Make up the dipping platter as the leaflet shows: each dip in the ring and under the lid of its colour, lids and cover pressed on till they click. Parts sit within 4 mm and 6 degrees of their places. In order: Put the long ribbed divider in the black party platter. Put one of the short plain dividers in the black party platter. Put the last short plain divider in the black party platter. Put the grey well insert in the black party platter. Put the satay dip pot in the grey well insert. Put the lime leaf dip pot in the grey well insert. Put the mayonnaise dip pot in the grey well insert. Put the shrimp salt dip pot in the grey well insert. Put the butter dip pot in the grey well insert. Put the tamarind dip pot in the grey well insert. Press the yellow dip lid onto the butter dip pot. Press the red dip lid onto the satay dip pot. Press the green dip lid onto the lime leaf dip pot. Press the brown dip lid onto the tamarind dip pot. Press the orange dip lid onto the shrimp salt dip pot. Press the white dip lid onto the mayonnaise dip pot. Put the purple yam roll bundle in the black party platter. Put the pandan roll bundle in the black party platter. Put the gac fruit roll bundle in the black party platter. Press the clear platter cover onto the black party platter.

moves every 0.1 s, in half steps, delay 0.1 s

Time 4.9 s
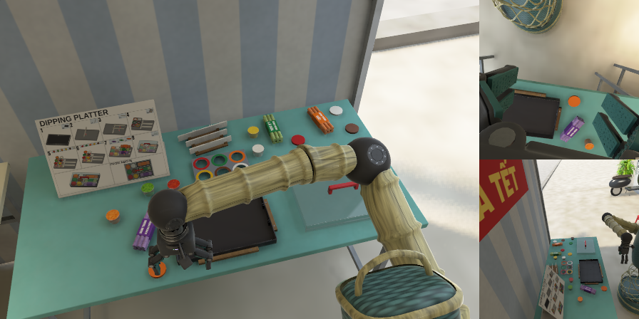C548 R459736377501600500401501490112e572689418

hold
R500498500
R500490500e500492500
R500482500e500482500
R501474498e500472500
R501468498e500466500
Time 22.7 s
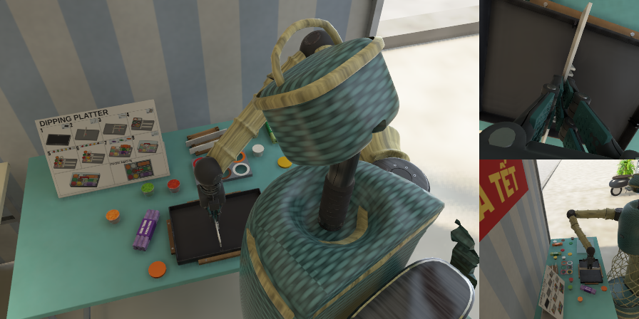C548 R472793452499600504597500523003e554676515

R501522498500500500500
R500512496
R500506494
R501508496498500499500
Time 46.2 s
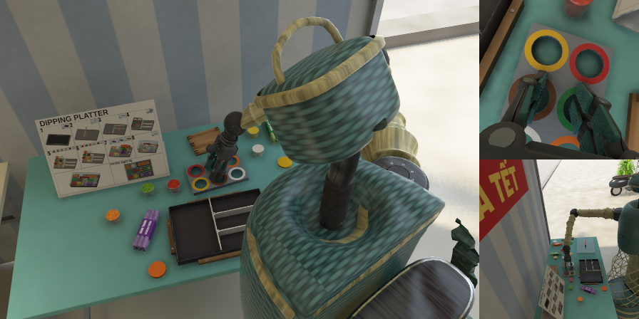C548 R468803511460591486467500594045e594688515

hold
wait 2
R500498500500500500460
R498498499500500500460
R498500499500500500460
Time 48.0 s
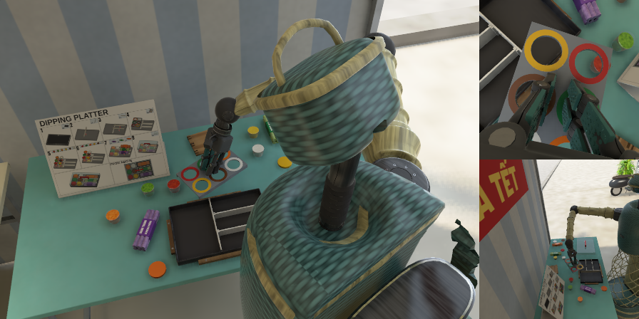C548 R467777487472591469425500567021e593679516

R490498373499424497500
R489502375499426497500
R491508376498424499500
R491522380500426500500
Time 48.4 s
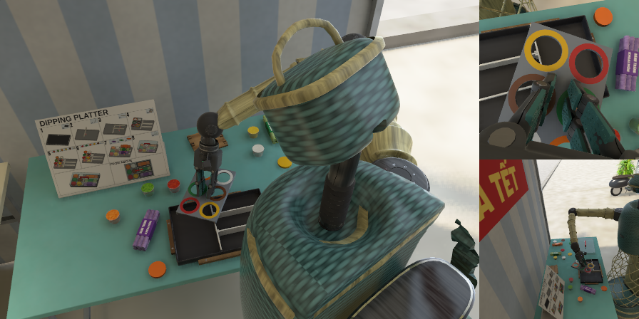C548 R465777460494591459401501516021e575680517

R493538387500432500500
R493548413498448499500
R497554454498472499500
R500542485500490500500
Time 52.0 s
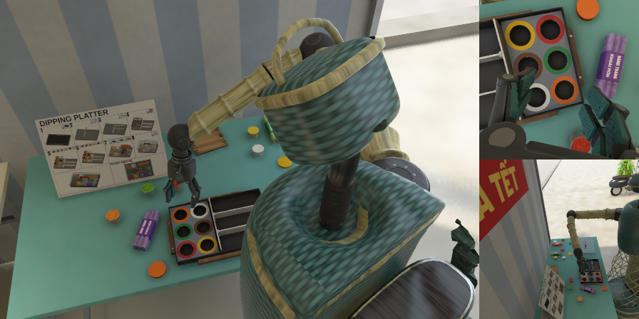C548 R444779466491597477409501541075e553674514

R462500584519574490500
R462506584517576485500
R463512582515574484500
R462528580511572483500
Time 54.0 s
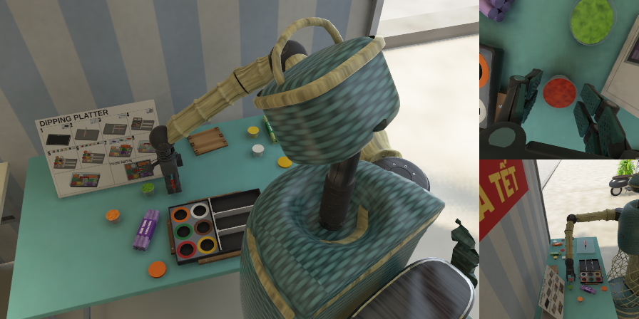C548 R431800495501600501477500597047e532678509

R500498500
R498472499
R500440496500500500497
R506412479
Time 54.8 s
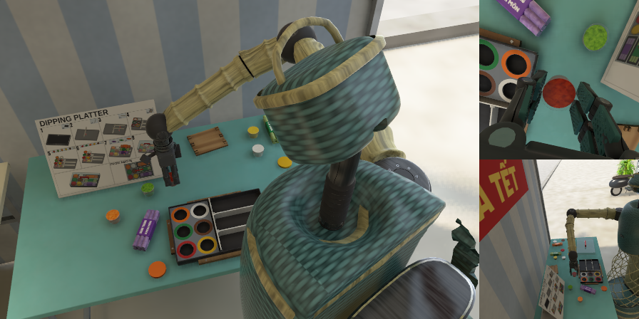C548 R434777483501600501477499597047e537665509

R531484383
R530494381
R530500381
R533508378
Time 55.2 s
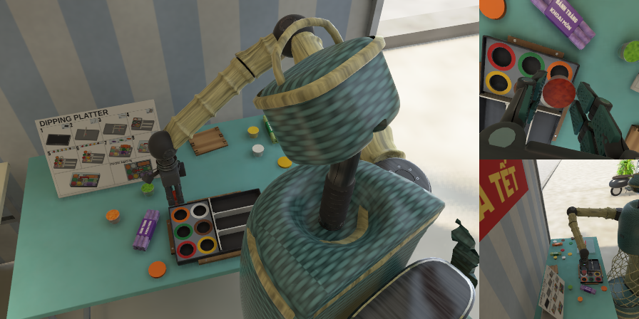C548 R442774455501600501477499597047e532657506

R532514381e455504482
R529530389e449520482
R526546403e445532480
R518556434e458540488
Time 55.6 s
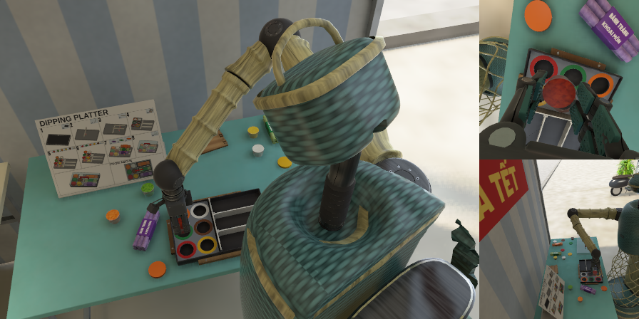C548 R448779433501600501477499597047e525658503

R507552471
R503532493
hold
hold
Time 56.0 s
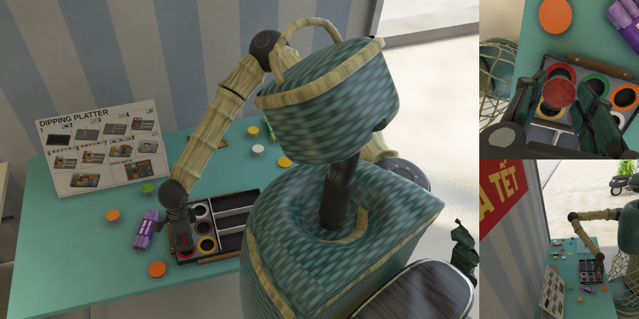C548 R449788427501600501477499597047e518665501

hold
R498522499499500502500
R497546501499500504500
R498552499
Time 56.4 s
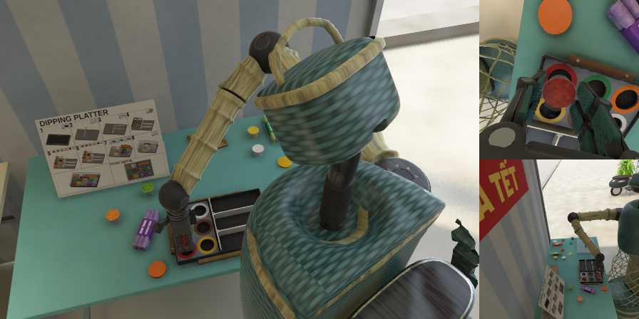C548 R449793427500600500477500597047e517669501

R497542501
R500526500
R500510500499500502508
R500502500
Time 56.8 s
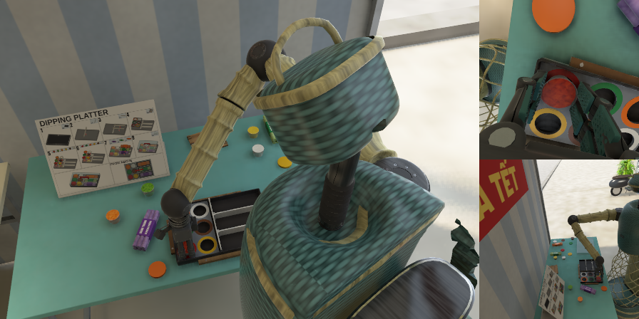C548 R449799427499600500477500597047e516673501

hold
hold
R500494500
R500472500
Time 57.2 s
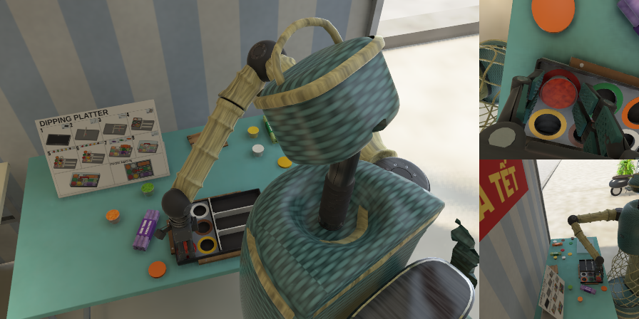C548 R449799427499600500477500597055e516673501

R495446507500500500520
R479430532
R461430560e528456507
R445446584501502498500e527474508
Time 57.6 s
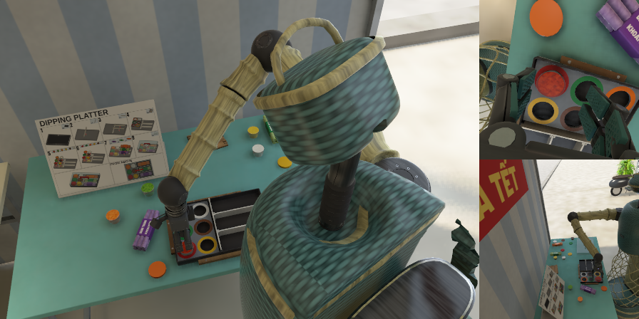C548 R444785434499600500477500597075e521664502

R438470596
R432486600
R435496599
R434500601
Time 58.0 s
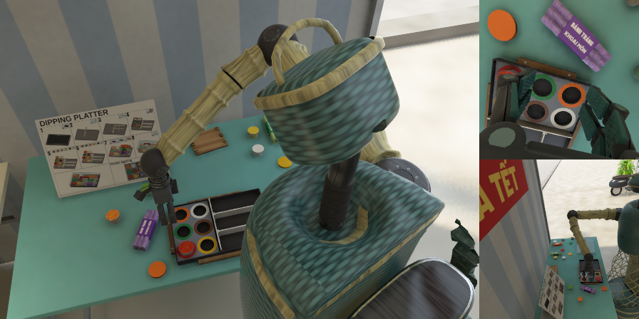C548 R430781456500600500478500597075e523664504

R434502601
R434504601
R435510599
R436520597
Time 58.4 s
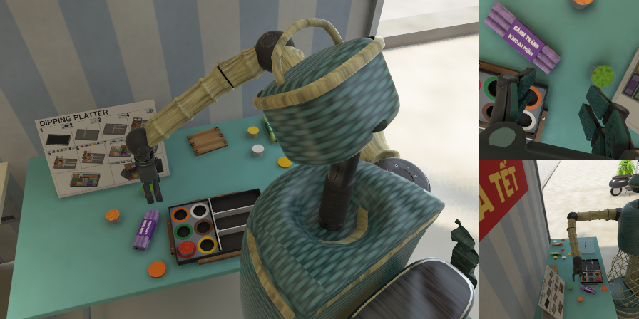C548 R416782478500600499478501597075e520669503

R442534587502500501500
R462548558
R482550525
R495530507
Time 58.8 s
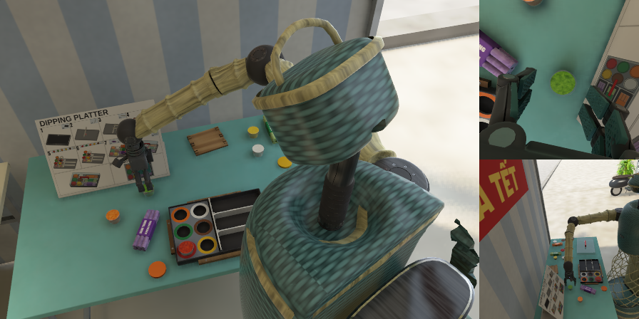C548 R407791491501600499478501597075e514679500

R501510498
hold
hold
R499514502503498499500
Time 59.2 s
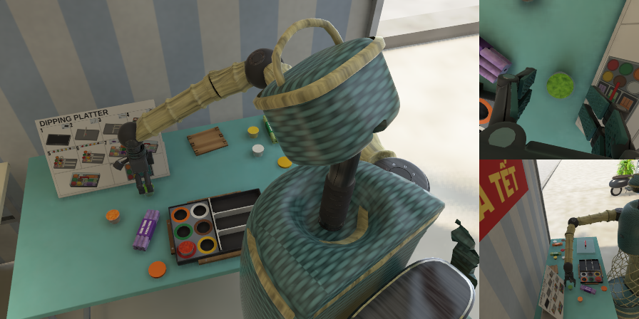C548 R407792491500600500478500597075e514680500

R499528502
R500534500
R499528502
R500520500
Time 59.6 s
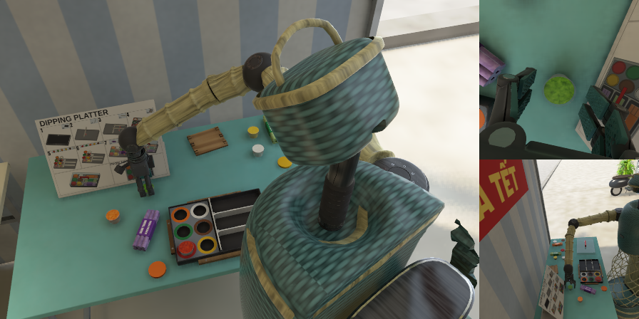C548 R407798492501600501477499597075e512683499

R501510498500500500469
hold
R500500500
hold
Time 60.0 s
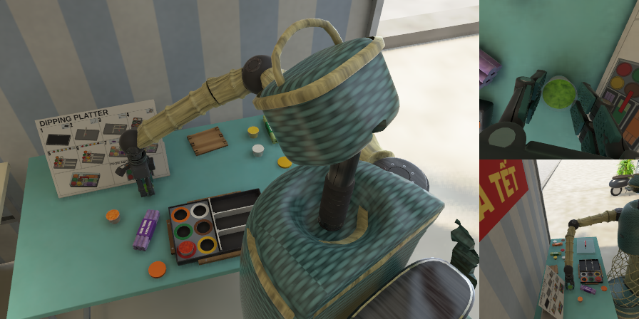C548 R407800492501600501477499597048e512684499

R502496501
R500470500
R501438496500500500495
R514410482
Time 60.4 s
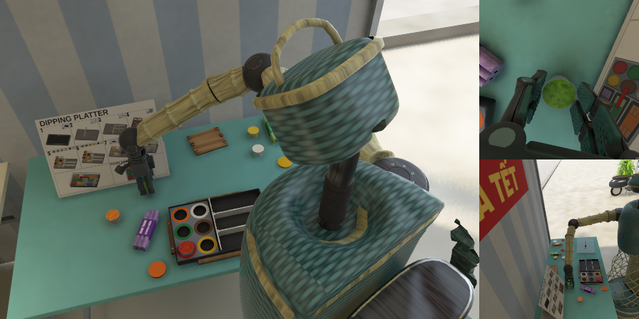C548 R407793492501600501477499597048e514680500

R530402462
R548416437e543436517
R565444418
R576472405
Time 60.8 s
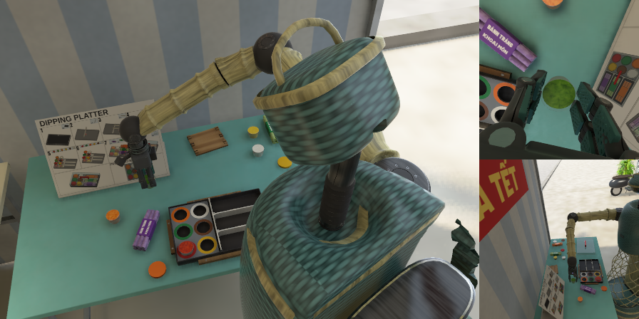C548 R417776479500600501477499597048e523666504

R578488402
R580502401
R578512400
R574528405
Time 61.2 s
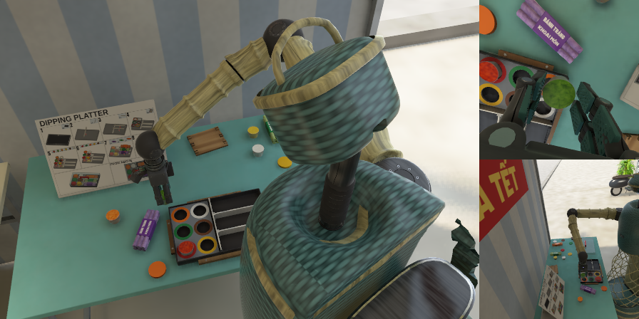C548 R434775458500600501477499597048e528659505

R568546415e496516500
R544556444e492536503
R521554474e490536503
R507534492
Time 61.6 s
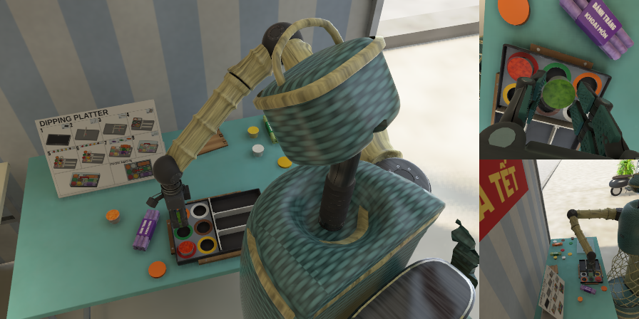C548 R444786445501600501477499597048e526664505

R501512496
hold
hold
R498522499499500502500
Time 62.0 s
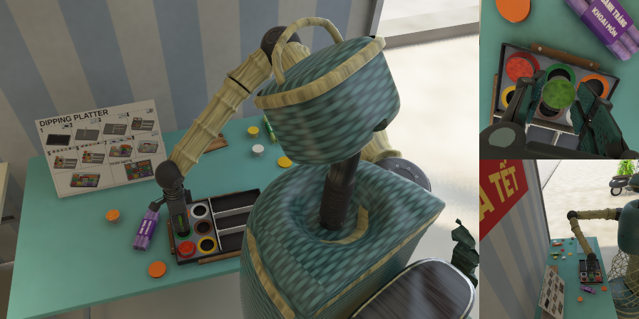C548 R445788445501600501477499597048e526665505

R496544499
R498552499
R500544500
R501528498
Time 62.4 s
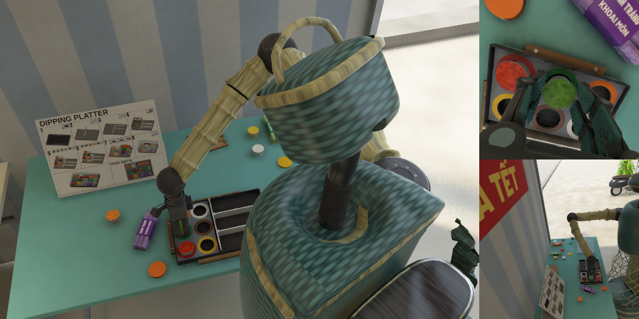C548 R444796445500600500477500597048e524670505

R500510500499500502510
R500502500499500502507
hold
hold
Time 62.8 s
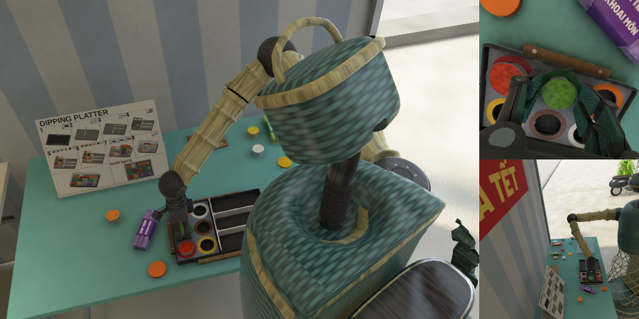C548 R444799445499600500477500597055e523673505

R500494500
R501466503
R507434509500500500520
R526418536
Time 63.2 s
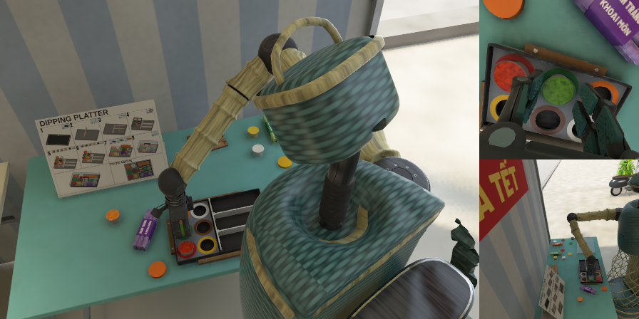C548 R445792446499600500477500597056e526667505

R549422567501500498500
R566444593e611460529
R575470603e618478527
R578490608e619492526
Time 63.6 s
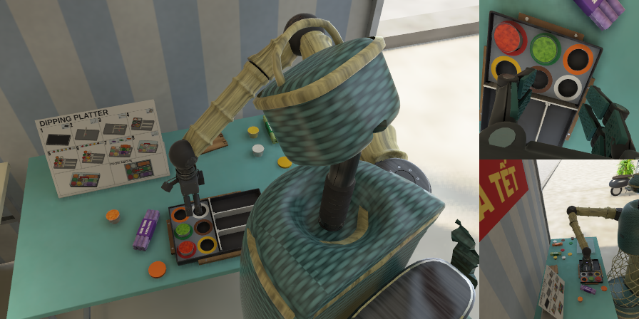C548 R458779464500600500477500597075e549658511

R576496607e615496520
R578502608e613496513
R578500608e609498507
R579498611e604502503
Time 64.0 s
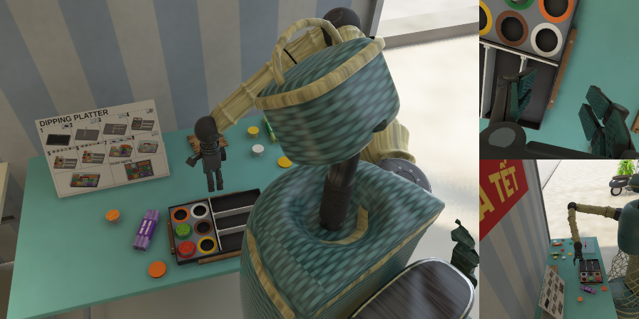C548 R473779485499600500477500597075e568657514

R579498611e600504499
R578502608e595506494
R578502608e587508492
R576502607e579512490
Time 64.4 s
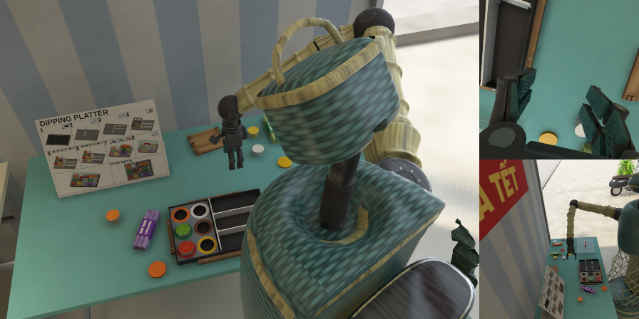C548 R490779509500600500477500597075e591658514

R575508605
R573524604
R566538595
R546552563
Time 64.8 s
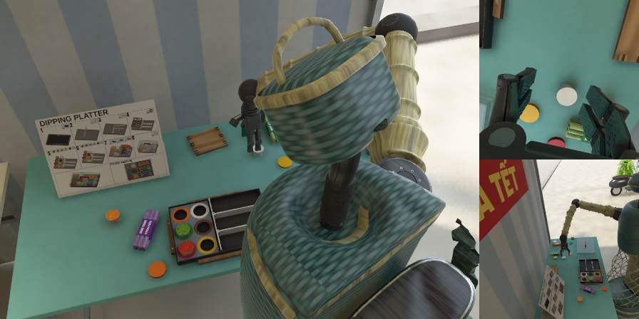C548 R508784534500600499477501597075e609663512

R521556530
R505538509
hold
hold
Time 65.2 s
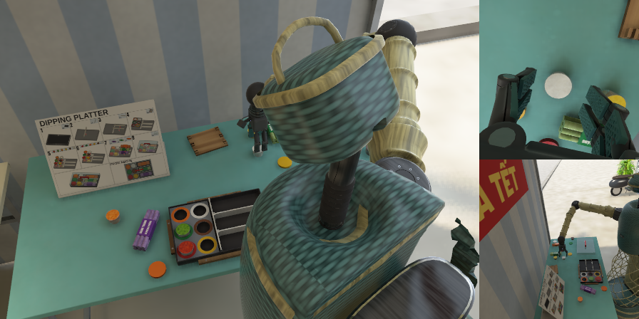C548 R511792539500600500477500597075e608667512

hold
R498500499501500498500
R498500499
R499506497
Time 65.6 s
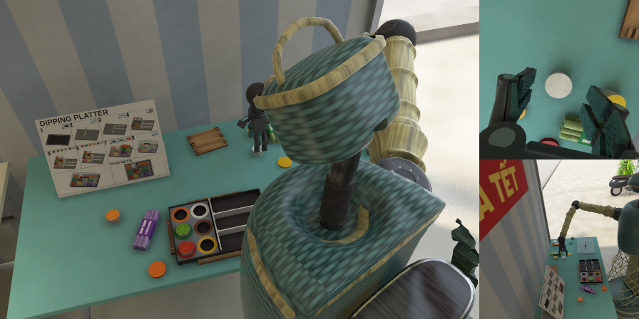C548 R511792539501600500477500597075e607667512

R501520498
R503530499
R502532501
R500524500
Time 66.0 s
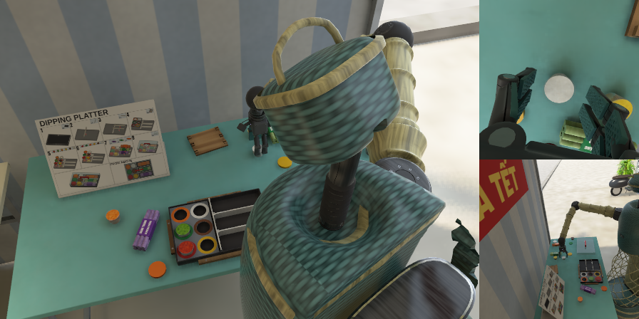C548 R512798539501600500477500597075e605669513

R501514498501502498500
R501504498501502498469
R498500499500500500500
hold
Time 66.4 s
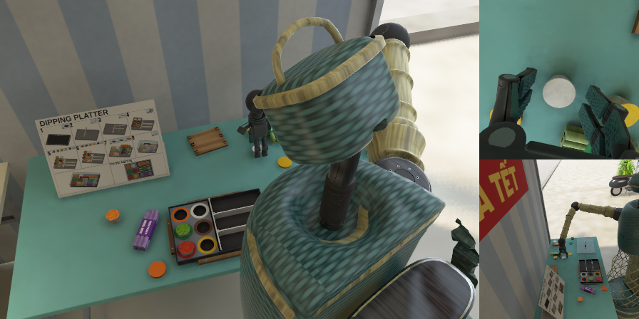C548 R512800538502600500477500597067e604670513

hold
hold
hold
R501482498
R501452498
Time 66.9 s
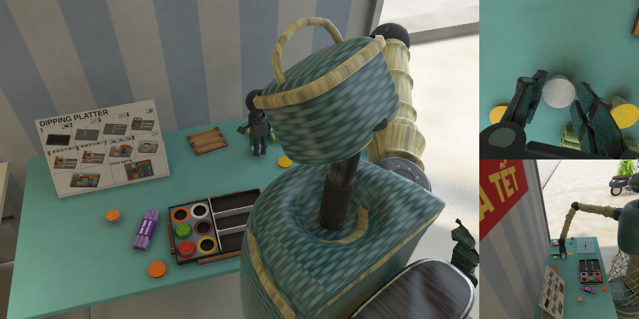C548 R512799538501600500477500597047e605669513

R492418488e525468491
R477396471e522458489
R457402446
R438426422
